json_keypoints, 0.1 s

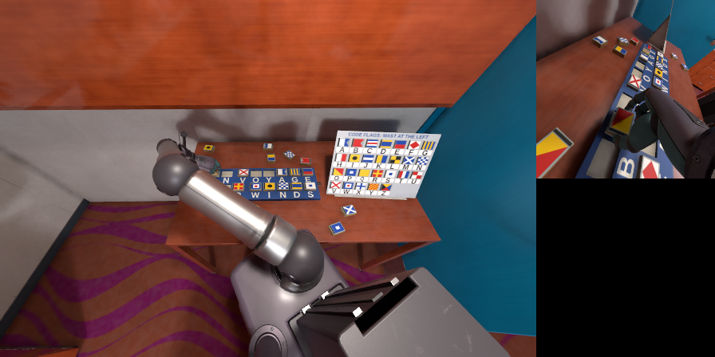R 636 90 50, 17 -9 -98, -47 -88 0, 33, tips 15 14 124, 15 80 125, 6 45 63, -10 42 56, -22 42 51. Base. Camera 7 120 746, 52 -29 -81, -48 -88 0
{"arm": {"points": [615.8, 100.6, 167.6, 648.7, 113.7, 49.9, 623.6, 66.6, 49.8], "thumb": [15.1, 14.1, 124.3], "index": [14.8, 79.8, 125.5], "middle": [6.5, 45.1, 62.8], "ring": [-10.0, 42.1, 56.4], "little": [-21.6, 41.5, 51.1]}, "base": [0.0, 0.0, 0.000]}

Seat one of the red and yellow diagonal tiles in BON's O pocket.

{"arm": {"points": [616.1, 100.3, 165.8, 645.5, 106.9, 48.1, 627.6, 73.4, 47.9], "thumb": [16.0, 27.9, 122.4], "index": [16.0, 66.3, 123.7], "middle": [6.5, 44.3, 63.3], "ring": [-10.0, 43.1, 55.4], "little": [-21.0, 40.7, 51.8]}, "base": [-0.1, 0.1, 0.000]}
